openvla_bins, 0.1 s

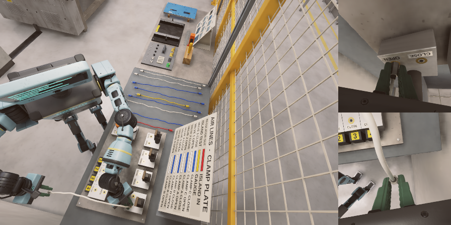R -568 371 762, 16 55 82, -12 84 -53, 15. L -207 481 846, 31 80 51, 72 -55 42, 15. Base. Camera 1062, 11 -51 -85

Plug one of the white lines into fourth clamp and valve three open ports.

128 128 128 128 128 128 0 128 128 128 128 128 128 0 128 128 128
